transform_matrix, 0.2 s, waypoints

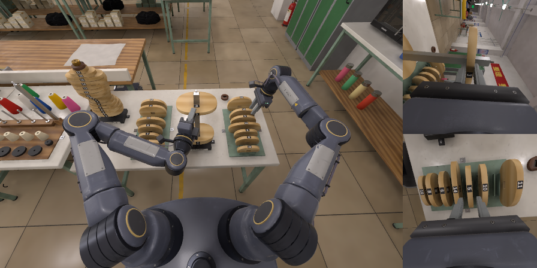R 621 -299 156, 0 26 -97, 100 0 0, 31. L 473 15 306, 96 -26 1, -1 0 100, 17. Base. Camera 45 -3 787, 56 -2 -83, -3 -100 0
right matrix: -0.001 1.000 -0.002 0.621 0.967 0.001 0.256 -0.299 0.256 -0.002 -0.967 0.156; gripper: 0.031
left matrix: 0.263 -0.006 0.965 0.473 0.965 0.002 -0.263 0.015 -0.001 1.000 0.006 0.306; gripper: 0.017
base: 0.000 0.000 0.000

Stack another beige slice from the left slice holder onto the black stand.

right matrix: -0.001 1.000 -0.002 0.621 0.967 0.001 0.256 -0.299 0.256 -0.001 -0.967 0.157
left matrix: 0.264 -0.004 0.965 0.473 0.965 0.001 -0.264 0.015 0.000 1.000 0.005 0.251; gripper: 0.000
